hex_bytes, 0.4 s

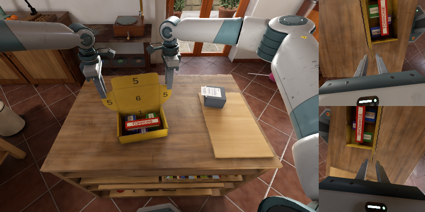R 45 472 553, 1 100 -3, -19 3 98, 30. L -262 472 491, 0 100 -3, 20 -3 -98, 30. Base. Head -9 49. Camera 687, 0 75 66, 100 0 0

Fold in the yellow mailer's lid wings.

7F9806871800800800C4380880486F7F97F5807C45800800800800800
